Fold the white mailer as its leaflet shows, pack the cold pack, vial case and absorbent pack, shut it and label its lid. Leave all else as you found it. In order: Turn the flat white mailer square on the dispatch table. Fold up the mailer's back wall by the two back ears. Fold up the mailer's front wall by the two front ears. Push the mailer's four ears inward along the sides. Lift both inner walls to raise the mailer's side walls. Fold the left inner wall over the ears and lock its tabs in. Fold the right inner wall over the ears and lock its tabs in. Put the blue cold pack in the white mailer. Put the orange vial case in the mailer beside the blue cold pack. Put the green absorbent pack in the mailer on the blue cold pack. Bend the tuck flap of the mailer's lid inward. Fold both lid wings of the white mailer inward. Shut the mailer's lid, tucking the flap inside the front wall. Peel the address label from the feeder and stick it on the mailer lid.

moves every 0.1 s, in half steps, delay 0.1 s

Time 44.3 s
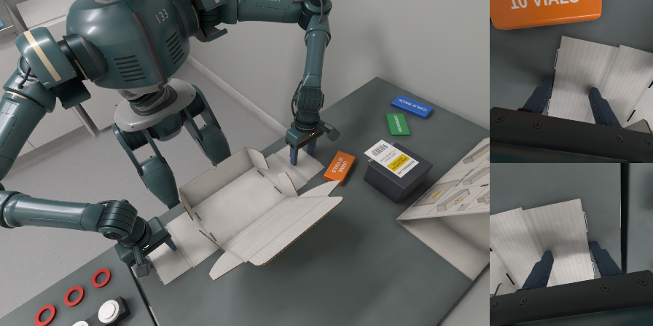C550 R430674323506600505420508440061e353603329 L527674396494600495421492440061e543595469

R508500508 L490500493e500500496
R510490507 L490492493
R510478507 L488480493
R515464511 L483464489
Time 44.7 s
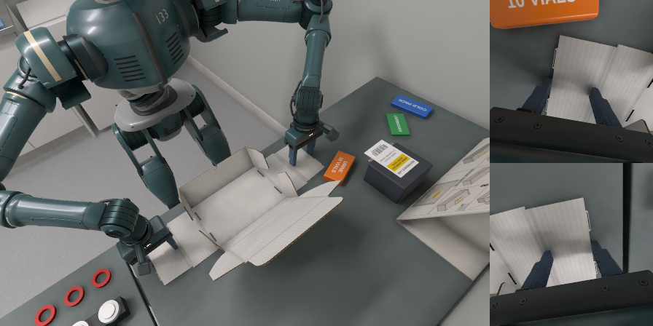C550 R430674323506600504420507440063e354603328 L527673396494600496421493439062e543594468

R521454517 L477454485
R529450524 L469448478
R534456526 L466454474
R517488515 L483488487
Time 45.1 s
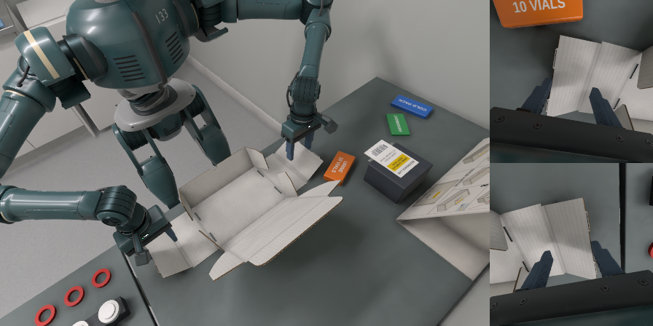C550 R433664325505600504420506441064e355600327 L524663394495600496421493439062e544591468

R494524496 L506524504
R483546489 L517546513
R483548489 L515548513
R487540491 L513540509
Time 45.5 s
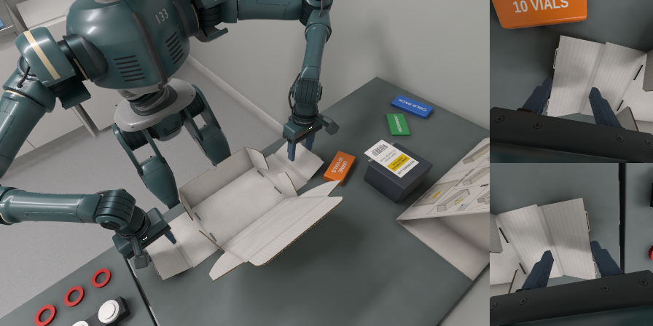C550 R431668323506600504420507440062e354601328 L526668395494600495421492440061e544592469

R490530493 L510530507
R500516500 L498514500
R513498509500500500500 L485498491
R519478515 L481478485
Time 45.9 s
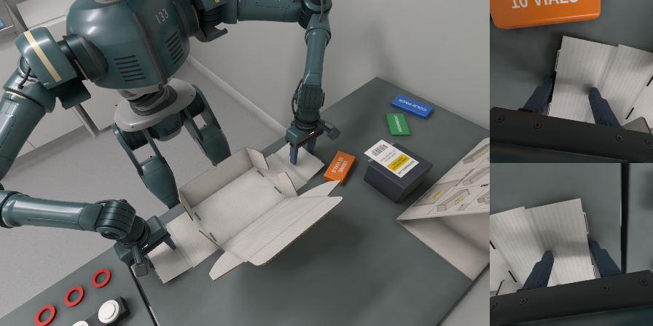C550 R430673323507600505421509440061e353603329 L527673396493600494421491440060e543594470

R521462517500500500496 L481462483500500500497
R527458522 L473458480
R534464526502498496486e522488491 L466464474498502504485
R536478528 L462478474e501490476
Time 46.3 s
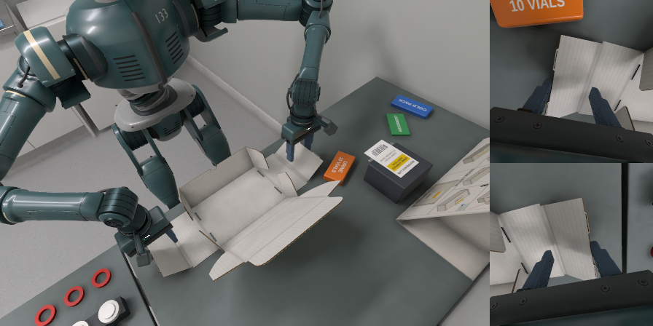C550 R432665325505600504420506441057e355601328 L525665394495600496421493439057e544592468

R534494526504498498482 L467492476498502504482
R525502519 L475500481
R519508515502500498481 L479508485498500500481
R511514509500500498500 L487514491
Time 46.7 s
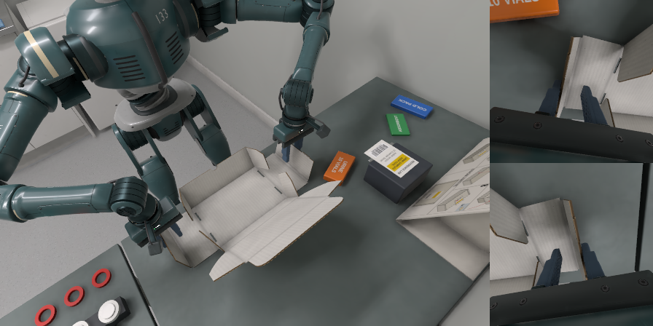C550 R439664329506600505420508440029e360601326 L518663389493600495421491440029e543591463

R506514506500500500476 L494512496500500500476
R500500500 L500500500
R496488498498498502500 L504488504502500500500
R500486502 L500486500
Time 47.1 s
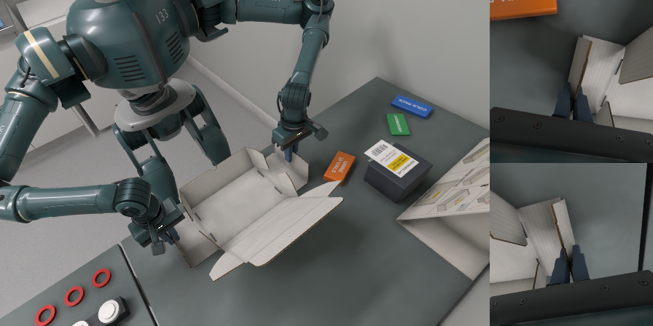C550 R438665329505600504420506440004e361602326 L519665389495600496421493439004e543592462

R506494506
hold
hold
R511480509500500500500 L490480493500500500500
R517460513498500502500 L483460489502500498500
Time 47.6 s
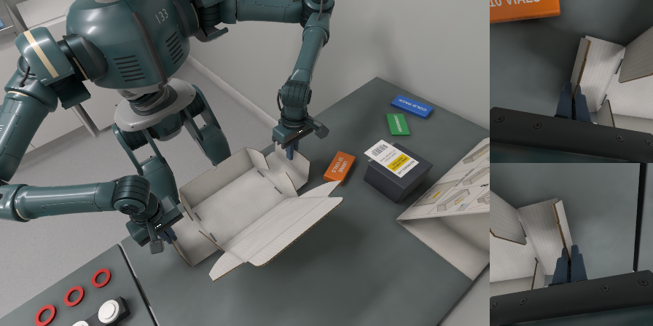C550 R438664329504600503420505440003e361601326 L519663390495600496421494440002e543591462

R523450517500498500500 L477452483
R527454520 L475454479498502502500
R532458526 L469458476498502502500
R534462528 L466464474
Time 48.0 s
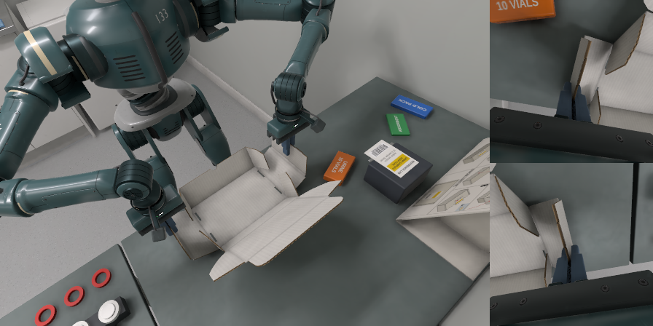C550 R441655331501600501420501440003e366598325 L516654387498600498420497439002e543588458

R538470530 L462470472
R540478532 L460476470
R544486534502498498500 L458484468
R544492534 L458490468
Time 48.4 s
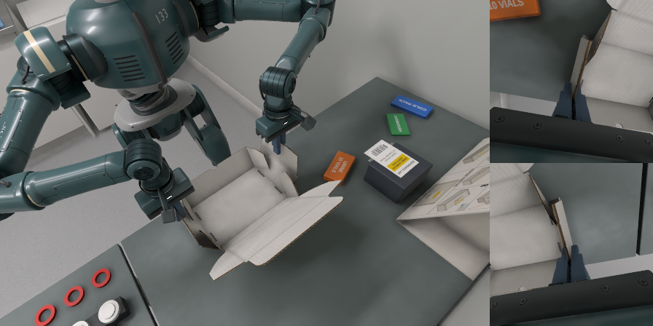C550 R448648337502600501420502440003e373596324 L508648382498600498420497440002e542586451

R542500534500498500500 L460496468500500500500e485490453
R536506528 L466500472e488494463
R508506508504500496500 L492500492496500504500
R479506485507500490500 L521498515493500510500
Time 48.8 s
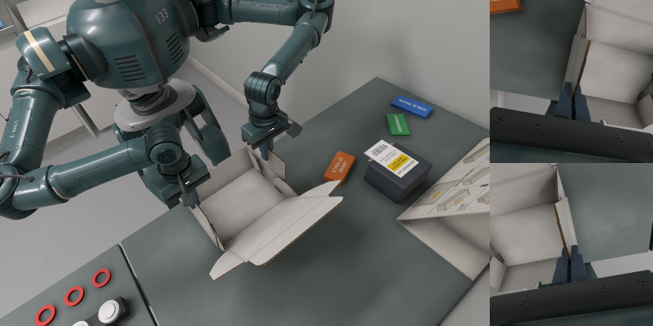C550 R457646343501600501420501440003e384597324 L500646376499600499420498439002e539585441

R462506472509498485500 L536500526489500515500
R460512470511498485500 L538504528489500515500
R462516472513500483500 L538510528487500517500
R464520474515500481500 L536514526485500519500
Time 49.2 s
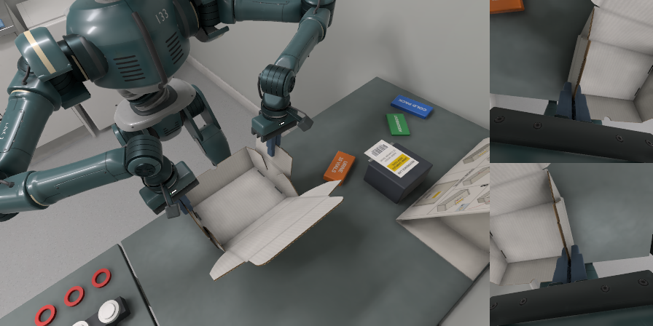C550 R451646339510599508421512440002e371598324 L506647380490599492421487440002e542587453

R469522476515500479500 L531516522485500519500
R473520480513500481514 L527516518487500515514
R485514489 L517510511492500508500
R496504494502500496500
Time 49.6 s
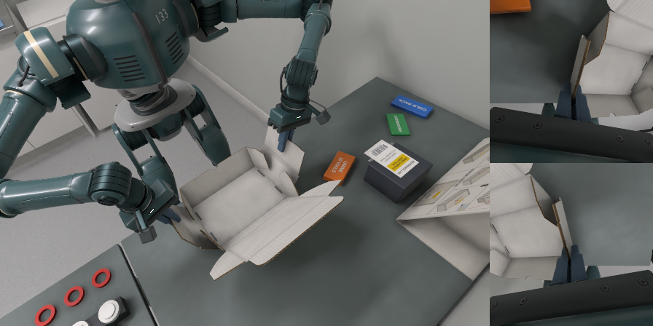C550 R444650334523596518424529442006e356599327 L513650385476595482424470442008e544590468

L502500502
R496496498500500500514 L502498502500500500514
R490474495502500500500 L508478506
R483448489502498498540 L515456511498500502535
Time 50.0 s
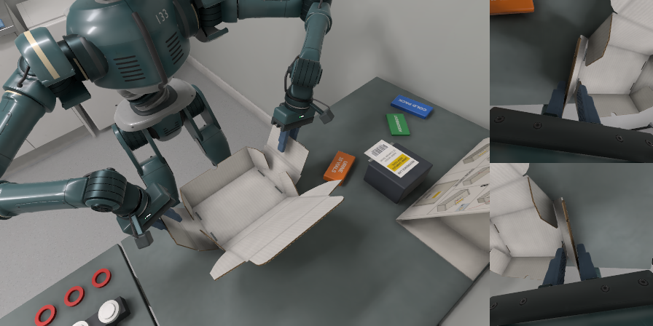C550 R443650333525595519424531443025e355599327 L514650386475595481424468443025e544590470

R483432489500488494540 L525438521496500502500
R490432495496472494540 L536434526490498503500
R511456509490448495540 L546460531476490497500
R531484524482428493533e545490485 L554494533461482490500
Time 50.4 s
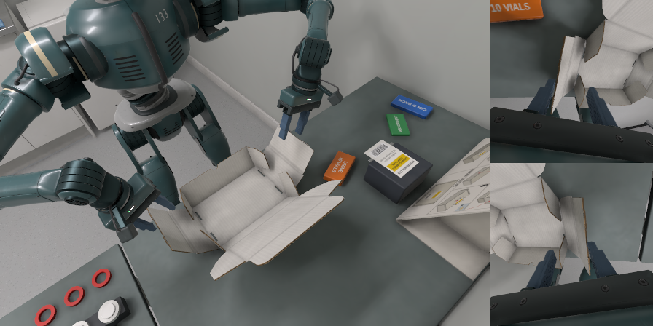C550 R440637331526594520431533435057e352595327 L519638390474594477425465444057e544586477

R538500532478418493500e555500487 L558512535455480487500
R536504528478418493500e551500489 L558514535455480487500
R531512522480418493500e550506493 L548512529463484490500
R527516518479418491500e542506496 L535508522473488492500
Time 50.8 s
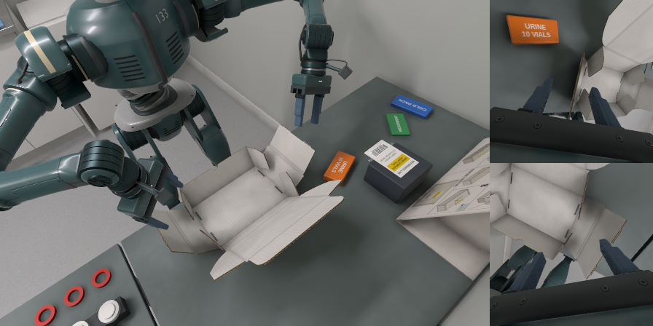C550 R447636336519596519480523405090e363594324 L531638397486583446430454446060e537585501

R523520517479418491500 L519504511486492495500
R519522513478420493500
R515520509482432493500
R510514505488448495500
